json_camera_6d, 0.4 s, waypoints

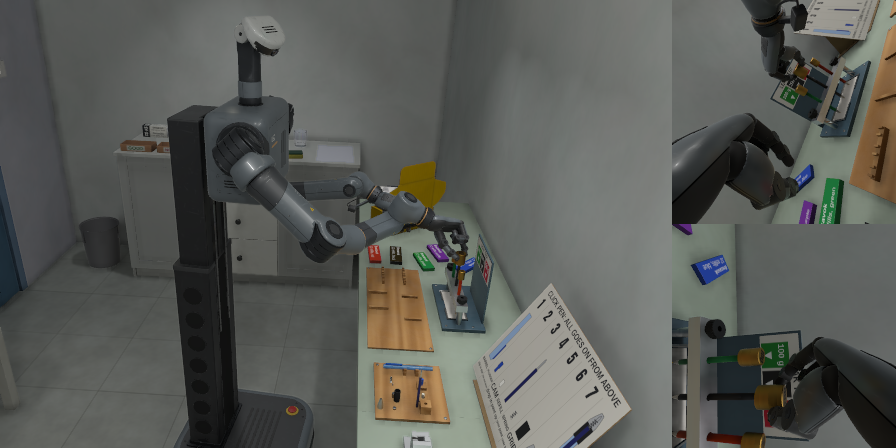R 368 86 1580, 46 87 -17, 82 -36 44, 13, tips 17 25 123, 25 65 125, 6 45 63, -14 42 57. L 234 11 1824, 50 76 42, -72 9 69, 6, tips 17 -31 124, 25 -61 125, 6 -44 75, -13 -41 67. Base. Camera 897, 4 -91 -41
{"right": {"position": [0.368, 0.086, 1.580], "rotation": [-0.322, 0.342, 0.883, 0.825, -0.356, 0.439], "gripper": 0.013, "thumb": [0.017, 0.025, 0.123], "index": [0.025, 0.065, 0.125], "middle": [0.006, 0.045, 0.063], "ring": [-0.014, 0.042, 0.057]}, "left": {"position": [0.234, 0.011, 1.824], "rotation": [-0.493, 0.641, -0.588, -0.715, 0.086, 0.693], "gripper": 0.006, "thumb": [0.017, -0.031, 0.124], "index": [0.025, -0.061, 0.125], "middle": [0.006, -0.044, 0.075], "ring": [-0.013, -0.041, 0.067]}, "base": [0.000, 0.000, 0.000]}

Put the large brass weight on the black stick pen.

{"right": {"position": [0.366, 0.097, 1.584], "rotation": [-0.324, 0.345, 0.881, 0.820, -0.362, 0.443], "gripper": 0.000, "thumb": [0.020, 0.041, 0.119], "index": [0.024, 0.050, 0.120], "middle": [0.006, 0.044, 0.064], "ring": [-0.013, 0.042, 0.057]}, "left": {"position": [0.235, 0.011, 1.824], "rotation": [-0.493, 0.642, -0.588, -0.715, 0.086, 0.694], "gripper": 0.006, "thumb": [0.017, -0.031, 0.124], "index": [0.024, -0.061, 0.125], "middle": [0.006, -0.044, 0.073], "ring": [-0.013, -0.041, 0.067]}, "base": [0.000, 0.000, 0.000]}
